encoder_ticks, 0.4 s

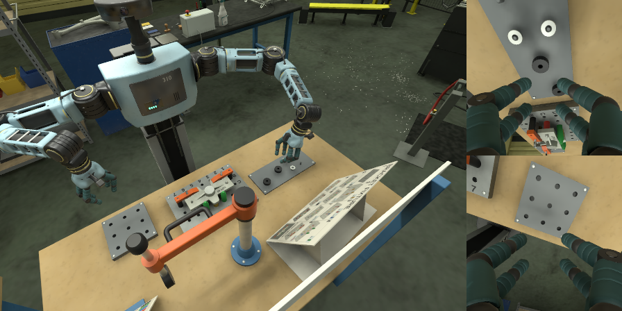R joints 82 96 -74 137 -84 95 -70, 318 -329 216, 0 0 -100, 38 -93 0, 40, tips 19 -28 131, 19 28 131, -19 28 131, -19 -28 130. L joints 85 66 -97 84 -71 78 0, 480 334 113, -9 -33 -94, 97 -25 -1, 30, tips 19 23 131, 19 -23 131, -19 -24 131, -19 23 131. Torso joints 761. Base. Camera 939 -170 862, -58 33 -74, 54 84 -5
2979,3137,1209,3611,1097,3125,1251,40,19,-28,131,19,28,131,-19,28,131,-19,-28,130,3016,2795,942,3005,1245,2932,2051,30,19,23,131,19,-23,131,-19,-24,131,-19,23,131,761,0,0,2048

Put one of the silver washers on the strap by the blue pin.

2979,3138,1209,3611,1097,3125,1251,40,19,-29,130,19,29,131,-19,29,131,-19,-28,130,2920,2734,937,2832,1269,2875,1905,30,19,23,131,19,-23,130,-19,-24,131,-19,23,131,761,0,0,2048
